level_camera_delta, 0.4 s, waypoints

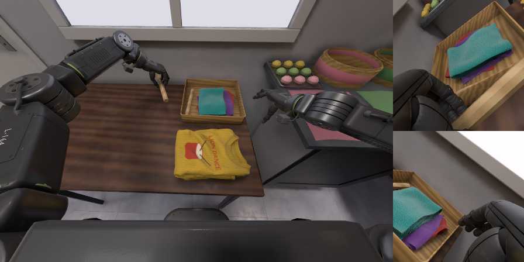R 231 339 347, -20 93 31, -17 -34 92, 81, tips 12 -10 103, 18 88 105, 3 89 106, -11 90 102, -24 88 86. L -160 365 526, 5 100 1, -96 5 -27, 15, tips 12 -23 105, 18 -51 106, 3 -51 105, -11 -50 102, -23 -46 92. Base. Head 0 54. Camera 1246, 0 81 59, 100 0 0

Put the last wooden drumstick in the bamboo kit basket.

R501500500t500500501i500501499m500500500r500499500l500500500 L644524494512550503485t500484496i500509497m500502499r501504498l500499500 B500500500 E501500
